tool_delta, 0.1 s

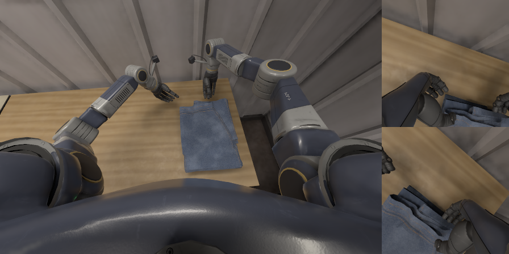R 93 582 447, 5 63 -78, -6 78 63, 47, tips 15 16 124, 21 78 126, 4 78 125, -13 79 122, -27 80 109. L -88 577 447, 80 57 -17, 39 -71 -58, 47, tips 15 -16 124, 21 -78 125, 4 -78 125, -13 -79 122, -28 -80 109. Base. Head 0 66. Camera 1524, 0 91 41, 100 0 0

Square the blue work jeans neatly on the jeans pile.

R509494510501497500501t500500500i500500499m500500501r500500500l500500500 L498500498500502499499t500500500i499501500m501500500r500500500l500500500 B500500500
